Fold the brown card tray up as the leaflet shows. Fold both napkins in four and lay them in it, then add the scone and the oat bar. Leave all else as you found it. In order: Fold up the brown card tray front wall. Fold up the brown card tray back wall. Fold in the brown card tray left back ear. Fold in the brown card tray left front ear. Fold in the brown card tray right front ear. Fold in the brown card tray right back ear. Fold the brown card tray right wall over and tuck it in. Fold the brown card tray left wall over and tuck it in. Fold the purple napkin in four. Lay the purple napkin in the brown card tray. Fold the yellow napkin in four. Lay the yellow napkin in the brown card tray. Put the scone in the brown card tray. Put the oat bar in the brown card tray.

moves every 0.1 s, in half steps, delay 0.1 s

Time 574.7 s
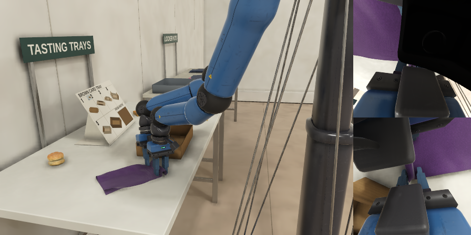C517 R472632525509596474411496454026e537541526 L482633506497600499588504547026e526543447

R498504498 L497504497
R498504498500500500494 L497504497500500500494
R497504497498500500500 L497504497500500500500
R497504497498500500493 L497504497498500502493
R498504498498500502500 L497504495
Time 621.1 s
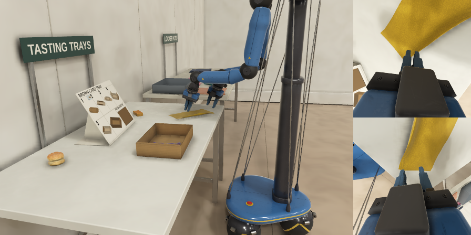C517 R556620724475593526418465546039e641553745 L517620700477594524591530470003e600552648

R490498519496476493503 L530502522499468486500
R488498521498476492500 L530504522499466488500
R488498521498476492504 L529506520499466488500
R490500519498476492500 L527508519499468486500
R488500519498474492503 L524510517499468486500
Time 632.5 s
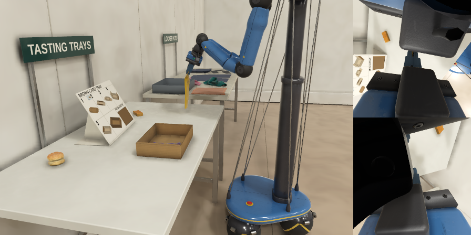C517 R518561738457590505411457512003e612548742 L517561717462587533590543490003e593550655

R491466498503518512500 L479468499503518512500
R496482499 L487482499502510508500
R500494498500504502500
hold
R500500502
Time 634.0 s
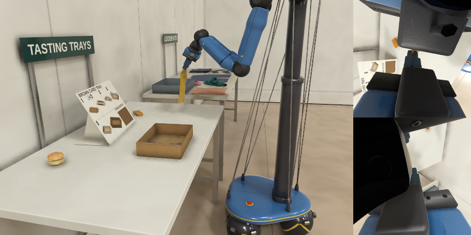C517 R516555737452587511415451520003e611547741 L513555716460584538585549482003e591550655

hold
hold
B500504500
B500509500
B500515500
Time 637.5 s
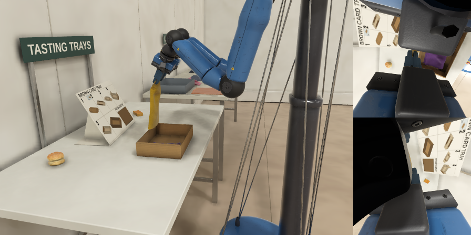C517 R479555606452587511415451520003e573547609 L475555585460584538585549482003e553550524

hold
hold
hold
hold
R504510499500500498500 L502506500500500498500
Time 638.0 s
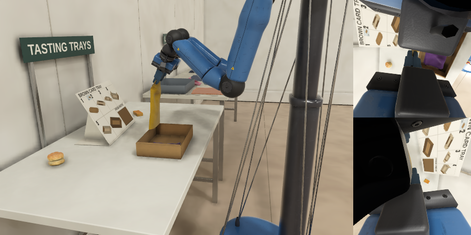C517 R479555606452587511415451520003e573547609 L476555585460584538585549481003e553550524

R507522505499500496500 L503514503499500496500
R506536509499500494500 L502528508499500494500
R504544509498500492500 L500540510498500492500
R504550507498500492500 L498546509498500492500
R501550506498500492500 L497546507498500492500
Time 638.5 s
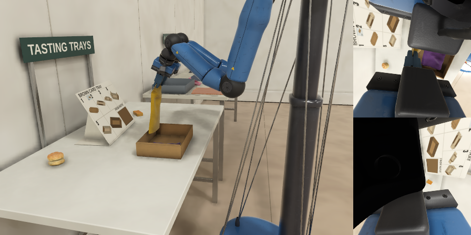C517 R480564607457590510413456520003e576548610 L476562587465586537588544481003e553550524

R501544504499500494500 L499544504498500492500
R503538503499500496500 L500538502499500494500
R510532500499500496500 L510532498499500496500
R518528496499500494500 L520528496499500496500
R529528493499500494500 L529526493497500495500
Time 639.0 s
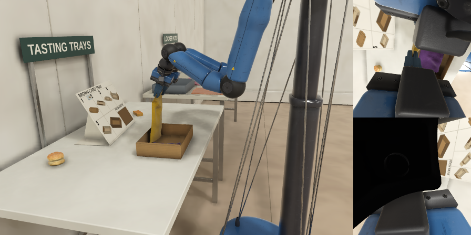C517 R481575608462592509410461521003e579549611 L477574588470588536590539481003e555550523

R537530492498500492500 L535528490496500493500
R541532491498500490500 L541532489498500492500
R545538490498502490500 L545538490498500490500
R547540489498502492500 L547540489498500490500
R549544489498500492500 L549544489498500490500
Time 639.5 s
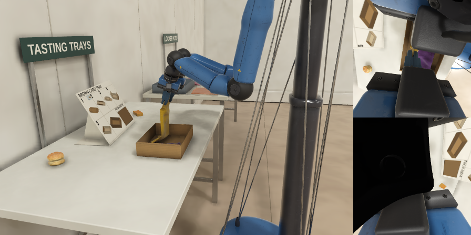C517 R492585605469595507408469522003e588551611 L487583585477591533593531480003e563552518

R549548489498500490500 L549546489498500492500
R549550489498500490500 L549550489498500492500
R545550490498500492500 L545550490498500492500
R541550491499500494500 L541550491499500494500
R535548492499500496500 L535548490499502496500
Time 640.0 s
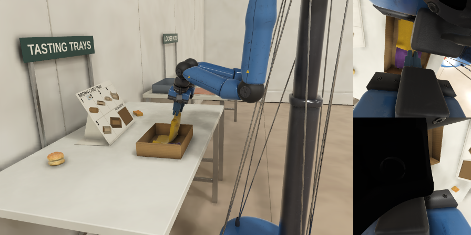C517 R505598603477597506405476522003e598552612 L500596582483593532595524480003e571553512

R527542494499500496500 L527540492499502496500
R520532496499500496500 L520532496499500494500
R516526496499500494500 L516528496
R508516498 L508516498500500498500
hold
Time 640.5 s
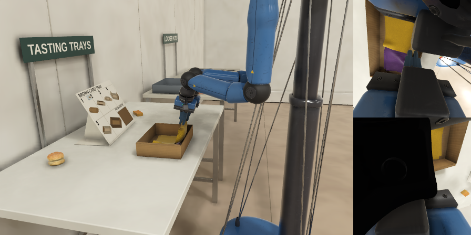C517 R511608601481598505404480522003e601553613 L506606581487594531596520479003e574553509

hold
hold
R499506504500500498500 L498506502500500498500
R497512505499500496500 L497514505499500494500
R489514505499500494500 L489516505498500492500
R479512507498500492500 L479512505498500492500
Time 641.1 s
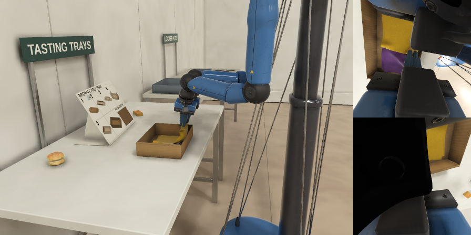C517 R511610602483598504404482522003e599553613 L506608581490595530596517479003e571553511

R469512507498500490500 L469512507498500492500
R463514508498502490500 L461516509498500490500
R459520511498502492500 L457522510498500490500
R457526510498500492500 L455528510498500492500
R455530510498500490500 L453532511498500492500
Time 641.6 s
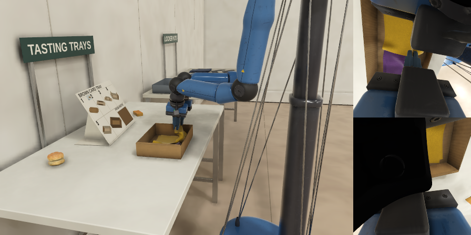C517 R501615604491600502403491523003e584550611 L496614584498596529597509479003e560551520

R457532510498500492500 L453534511498500492500
R459536509498500492500 L455536508498500490500
R461534511498500492500 L461536509498500492500
R467530509499500494500 L465532508497500495500
R475528506499500494500 L471528507497500497500
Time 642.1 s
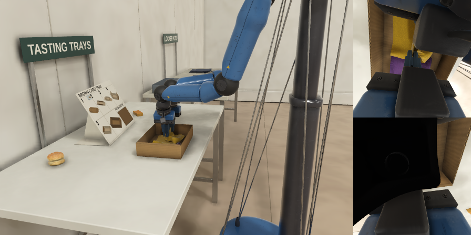C517 R489625607499600500403499523003e565544611 L484624586505596527598500479003e544546529

R480522504499500496500 L479522505499500496500
R484516504499500496500 L486516501499500496500
R492510502 L492506500
hold
hold
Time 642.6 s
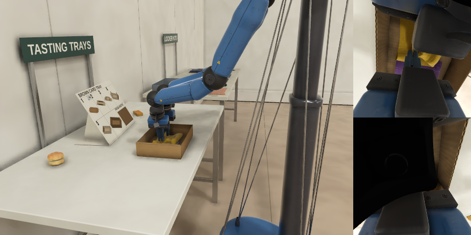C517 R485629608503600499403503523003e557539611 L479628587508596526598497479003e538543532

hold
R500500502500500502519 L498500500500500502519
R498496502501500504529 L498496500500500502529
R496496501 L496494501500500502500
R494494501 L492492502
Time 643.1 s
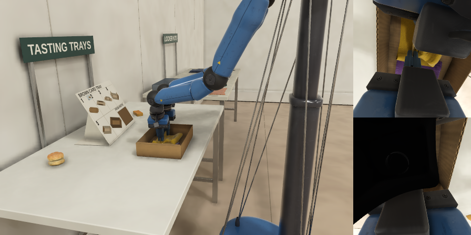C517 R485629608502600500403502523019e558540611 L479627588507596527598498479009e538544532

R488488503 L490490502
R484482504500500502500 L488484503
R486476503 L490478502500500502500
R490470502501500504492 L494472501501500504492
R500470498 L504472499501500504500
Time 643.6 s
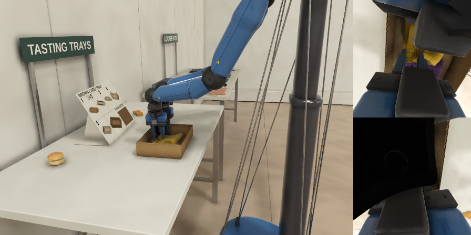C517 R481624609500600500403500523032e558540612 L476623588506596527598500479032e538544532

R509476496501500504500 L512476497501500504500
R508486498 L510486498
L504496499500500502500
hold
hold
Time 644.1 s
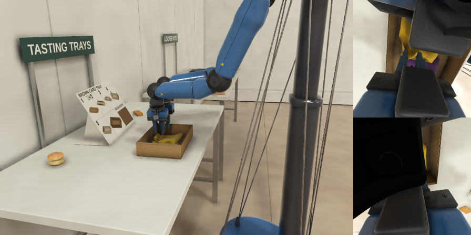C517 R483620608498600501403497523024e561542612 L478619588503596527598503479024e542545530

hold
L500498500
hold
hold
hold
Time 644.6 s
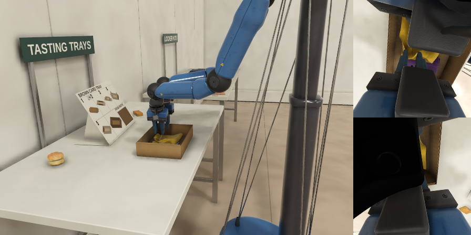C517 R482620608498600501403498523024e561542612 L478619588503596528598503479024e542545530

R512502497495500505484 L512504499491500504484
R521506493492500508500 L522508497484500510500
R527512494495500513500 L528510496489500515500
R523516495502500516500 L526516496500498516500
R516524496503500512500 L516526496
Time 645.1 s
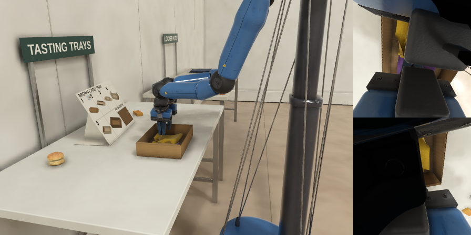C517 R487622607490599497403491523006e572547612 L482621587495598520597509479006e549548528

R503530497 L505532497501498504500
R498534500 L498532500
R496532501500500500509 L496530501500500500509
R500524502 L496524501
R500514500500500502519 L502516500500500502520
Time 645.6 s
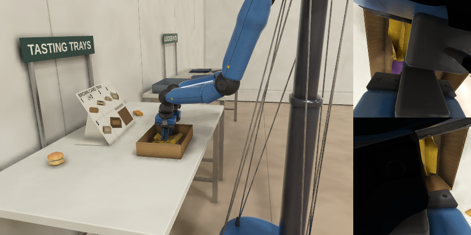C517 R488630607487599498403488523006e571547612 L483629587492597521597512480006e548548528

R496504501501500504500 L500506500501500504500
R498502500500500502521 L494500501501500504528
R494504501 L490500502500500500500
R491504504499500496509 L490500502499500496510
R489504505 L486500503499500496500
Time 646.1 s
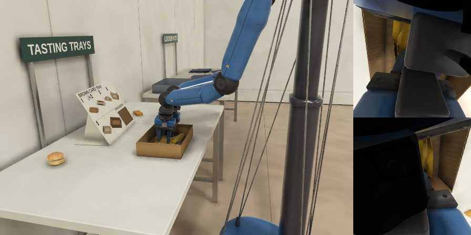C517 R486630607485599499404486523042e569546612 L482630587491597522597514480042e547547529

R490504502499500496500 L486502503499500496500
R490504502499500496500 L488500503499502496500
R490504502499500496500 L490500502499502496500
L494500501
hold
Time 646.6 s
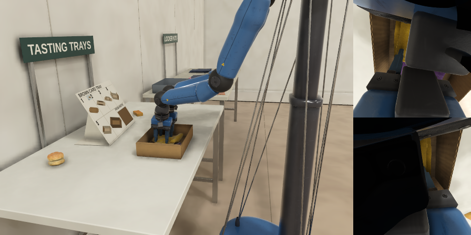C517 R483631608489599498403490523044e564543612 L479630588495598521597510479045e543545532

hold
hold
R502504500495500485505 L500502500496502484505
R502504500491498471515 L502504498493506471515
R502502500494498475500 L501502496494504475500
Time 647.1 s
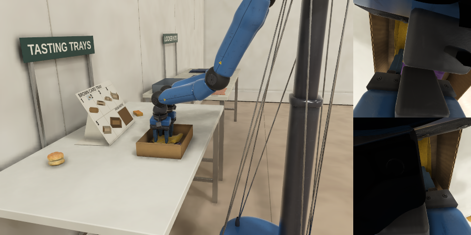C517 R484631608500600495403501523044e556539613 L479630588506598518597499477045e536542535

R506500499497500486526 L505500495497502486526
R514498497 L510498491
R518500498500500500521 L516500490500500498512
R518502496 L517502492500500500500
R516502496500500500511 L515502493500500502511
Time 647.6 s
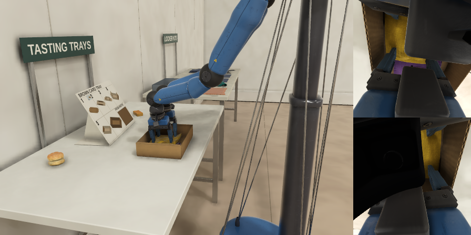C517 R487631607505600494403507522081e556539613 L482630586512598517597493476081e536542535

R514502497500500502500 L513502495500500502500
R514502497 L513504495500500502500
R514502497 L513502495
R514502497500500502500 L515502495500498502500
R512504497501500506500 L512504497501498506500
